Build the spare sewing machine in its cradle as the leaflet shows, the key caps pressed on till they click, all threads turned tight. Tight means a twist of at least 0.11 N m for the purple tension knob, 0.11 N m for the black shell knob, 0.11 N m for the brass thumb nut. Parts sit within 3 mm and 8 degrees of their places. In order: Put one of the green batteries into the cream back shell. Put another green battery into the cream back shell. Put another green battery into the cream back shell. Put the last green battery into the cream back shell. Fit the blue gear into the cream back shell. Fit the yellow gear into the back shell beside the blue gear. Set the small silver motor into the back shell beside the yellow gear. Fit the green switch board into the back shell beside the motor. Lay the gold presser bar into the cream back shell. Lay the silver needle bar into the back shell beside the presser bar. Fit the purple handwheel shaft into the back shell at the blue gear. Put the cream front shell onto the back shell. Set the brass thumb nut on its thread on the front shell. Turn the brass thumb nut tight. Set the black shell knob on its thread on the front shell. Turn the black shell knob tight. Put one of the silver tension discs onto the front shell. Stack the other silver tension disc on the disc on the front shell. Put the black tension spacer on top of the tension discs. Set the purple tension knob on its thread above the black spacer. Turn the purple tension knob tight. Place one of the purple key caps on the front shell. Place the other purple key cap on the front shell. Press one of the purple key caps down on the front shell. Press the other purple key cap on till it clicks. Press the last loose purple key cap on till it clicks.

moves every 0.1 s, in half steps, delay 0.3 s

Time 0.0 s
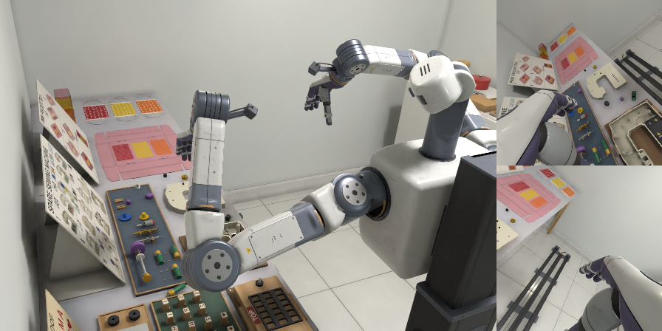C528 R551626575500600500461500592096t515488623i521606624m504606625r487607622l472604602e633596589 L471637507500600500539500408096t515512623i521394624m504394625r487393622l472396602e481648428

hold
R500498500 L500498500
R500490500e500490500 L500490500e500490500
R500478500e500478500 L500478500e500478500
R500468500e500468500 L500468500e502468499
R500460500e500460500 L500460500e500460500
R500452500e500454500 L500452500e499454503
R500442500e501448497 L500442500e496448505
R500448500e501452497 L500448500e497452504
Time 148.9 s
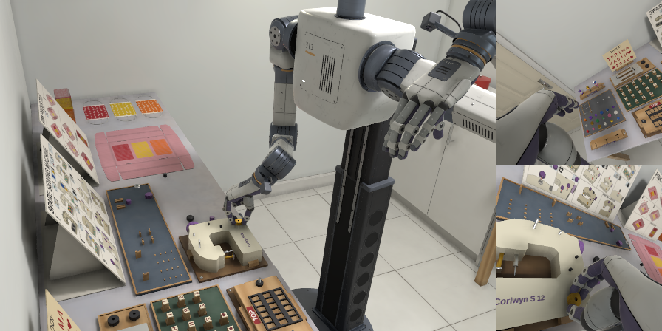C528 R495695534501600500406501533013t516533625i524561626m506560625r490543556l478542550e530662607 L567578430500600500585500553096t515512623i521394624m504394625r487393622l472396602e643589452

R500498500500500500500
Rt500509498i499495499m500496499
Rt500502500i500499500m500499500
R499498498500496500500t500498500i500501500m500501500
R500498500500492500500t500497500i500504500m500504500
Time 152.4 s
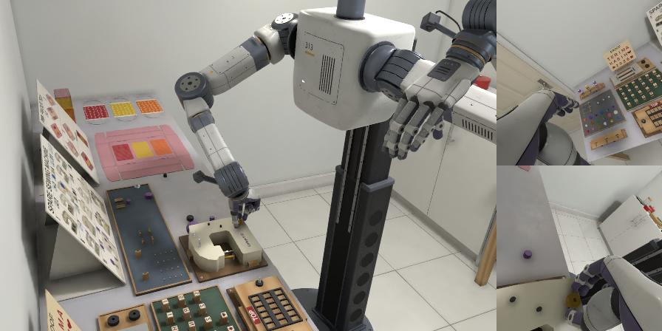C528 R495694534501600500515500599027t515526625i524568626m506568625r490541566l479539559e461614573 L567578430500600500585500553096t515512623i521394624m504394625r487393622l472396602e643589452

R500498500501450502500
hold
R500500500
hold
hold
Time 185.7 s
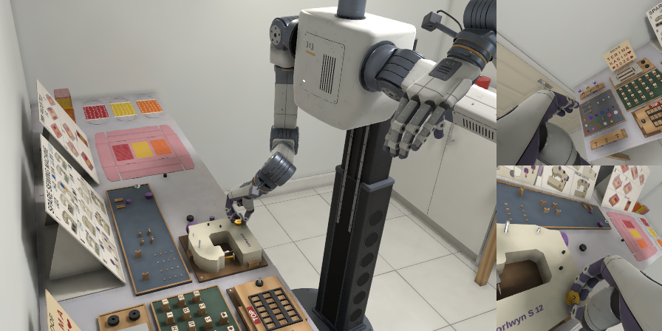C528 R495695535500600501413500549011t513535623i523564624m506559623r490543555l478542551e530662603 L567578430500600500585500553096t515512623i521394624m504394625r487393622l472396602e643589452

Rt511518493i499490497
R493500495t506508498i499495499
R490500494t500499500i499500500m500501501
R487500493498498501500t500498500i500502500m500504501e485500501
R491500496498492501500t501497500i500504500m500505501
R494500496498478501500
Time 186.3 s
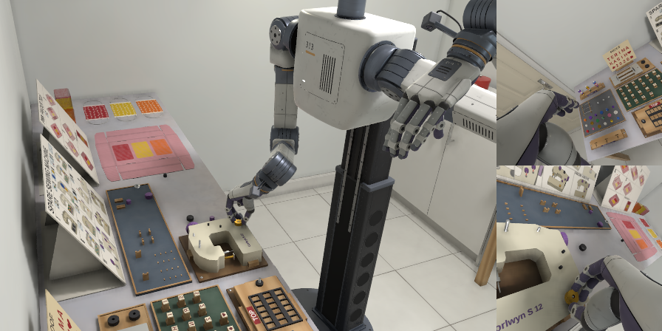C528 R495695535500600501413500549011t513534623i522565625m506556622r490543555l478542551e530662603 L567578430500600500585500553096t515512623i521394624m504394625r487393622l472396602e643589452

R496500497500460500500i500499500m500502500
R497500499500438500500t503502499i500496500
R498500501500416500500e434496581
R498500501500400500500t502503499
R498500501499396498500e406474593
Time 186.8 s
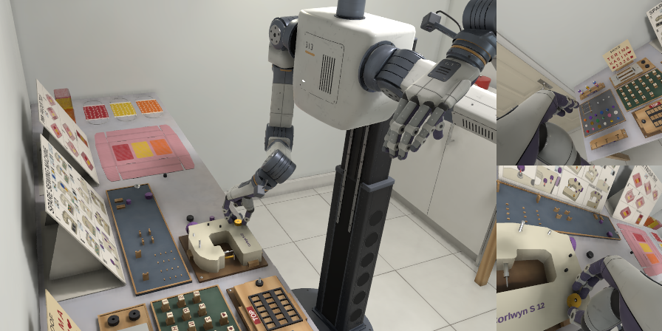C528 R494695534500600501403500524019t514529624i522566625m506562623r490543555l478542551e524662610 L567578430500600500585500553096t515512623i521394624m504394625r487393622l472396602e643589452

R500500500499396498500t500504499
R500500500499398498500e394452577
R500500500499396498500t499504499
R498500501499396498500t498504499
R498500501497420499500
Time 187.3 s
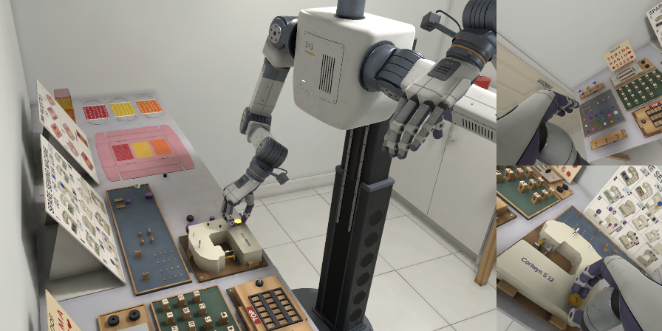C528 R494695534500600501419500441018t516530623i522564625m506562623r490543555l478542551e501656631 L567578430500600500585500553096t515512623i521394624m504394625r487393622l472396602e643589452

R498500501497460499500
Rt497504500
hold
Rt498504499
Rt500499501i501498501m501504503r500497511l501497509
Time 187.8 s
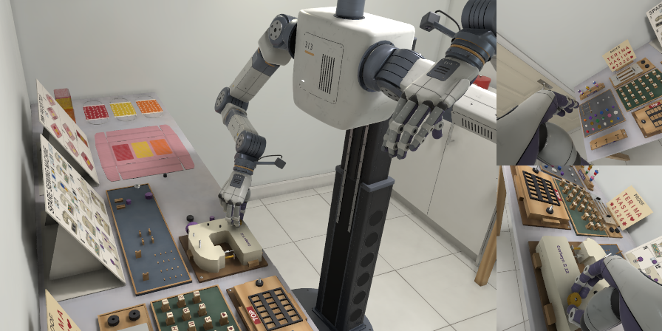C528 R494695535500600500460500408017t515531623i522564625m506562623r490543555l478542551e485646638 L566578430500600500585500553096t515512623i521394624m504394625r487393622l472396602e643589452

Rt501498501
R499500498500502500500i501496501m500504502
Ri500494500
R502502499502504499500t501499500i500493500
Rt502508498i500497498m500496499r500500499
